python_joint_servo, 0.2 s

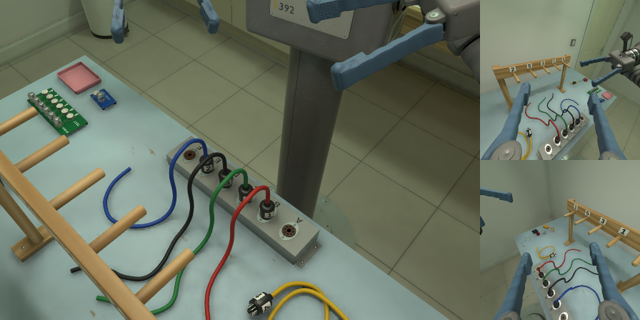R joints 76 54 -37 144 -128 89 9, 426 -87 446, 61 64 -48, 76 -65 9, 124. L joints 52 50 1 143 -117 95 -6, 399 149 492, 58 -75 -32, -80 -60 -2, 124. Camera 815 289 786, -53 -35 -77, -53 85 -1
right.servo_j([1.320, 0.937, -0.639, 2.508, -2.233, 1.555, 0.162])
right.gripper.move(0.124)
left.servo_j([0.903, 0.876, 0.021, 2.498, -2.048, 1.665, -0.106])
left.gripper.move(0.124)

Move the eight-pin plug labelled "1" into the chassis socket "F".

left.servo_j([0.902, 0.878, 0.019, 2.499, -2.048, 1.666, -0.108])
